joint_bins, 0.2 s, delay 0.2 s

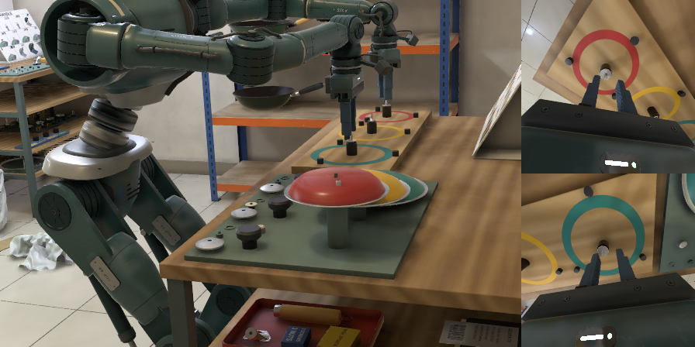R joints 80 -11 -82 63 -103 94 -108, 456 129 82, 1 0 -100, 1 -100 0, 29. L joints 92 74 -99 78 -88 84 -146, 455 521 82, 0 -1 -100, 51 -86 1, 29. Torso joints 325. Base. Camera 869 -1471 461, -35 90 -28, 94 35 -6

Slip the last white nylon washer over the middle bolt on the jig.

122 164 134 173 129 135 135 68 128 129 128 161 125 127 150 68 128 128 128 128
